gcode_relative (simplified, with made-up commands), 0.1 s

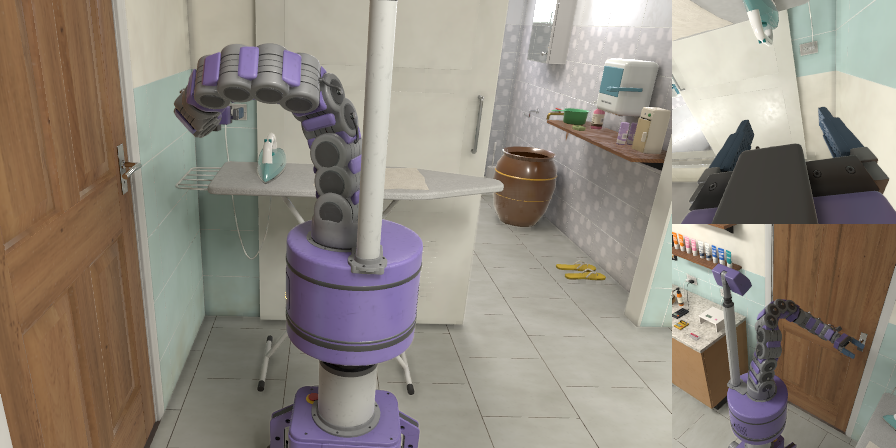R 411 -364 1179, -6 -100 -7, 100 -6 0, 94. Base. Camera 15 1228 1444, 3 -93 -36, -100 -4 4

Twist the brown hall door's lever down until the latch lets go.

G91 G1 X0.0 Y0.5 Z0.2
M100 (base) -28.7 3.6 2.3
